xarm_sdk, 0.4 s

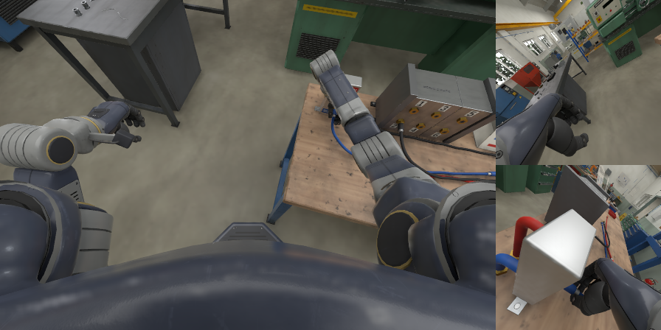R 572 -341 925, 1 0 -100, -28 -96 0, 8, tips 15 36 124, 21 61 126, 4 58 126, -12 57 122, -28 55 109. L 386 297 1097, 20 -1 -98, -98 0 -20, 25, tips 15 -27 124, 21 -67 125, 5 -67 125, -12 -68 121, -27 -70 109. Base. Head 0 66. Camera 96 0 1521, 40 0 -91, 0 -100 0
right.set_servo_cartesian([572.2, -341.2, 925.4, -179.7, -0.4, -16.0])
right.set_gripper_position(74)
right.move_thumb(14.8, 36.0, 124.2)
right.move_index(21.4, 60.9, 126.4)
right.move_middle(4.4, 57.9, 125.6)
right.move_ring(-12.1, 57.3, 122.5)
right.move_little(-27.9, 54.6, 109.3)
left.set_servo_cartesian([385.7, 297.5, 1096.9, -168.2, -0.2, -90.3])
left.set_gripper_position(225)
left.move_thumb(14.7, -26.7, 124.1)
left.move_index(21.0, -67.4, 125.4)
left.move_middle(4.6, -66.9, 125.0)
left.move_ring(-12.3, -67.9, 121.3)
left.move_little(-27.3, -69.7, 108.8)
base.move(0.0, 0.0, 0.0)
head.move(0.0, 65.9)

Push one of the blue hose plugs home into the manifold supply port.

right.set_servo_cartesian([577.6, -342.6, 925.1, -179.7, 0.2, -16.2])
right.set_gripper_position(0)
right.move_thumb(17.3, 57.2, 116.1)
right.move_index(20.2, 46.1, 121.4)
right.move_middle(4.6, 51.2, 122.6)
right.move_ring(-12.4, 53.8, 121.2)
right.move_little(-27.8, 54.4, 109.3)
left.set_servo_cartesian([384.2, 298.1, 1097.3, -168.2, -0.2, -90.3])
left.set_gripper_position(226)
left.move_thumb(14.7, -26.6, 124.2)
left.move_index(20.9, -67.5, 125.4)
left.move_ring(-12.8, -67.5, 121.4)
left.move_little(-27.1, -69.0, 109.6)
base.move(-0.6, 0.1, -0.1)
head.move(0.0, 65.8)
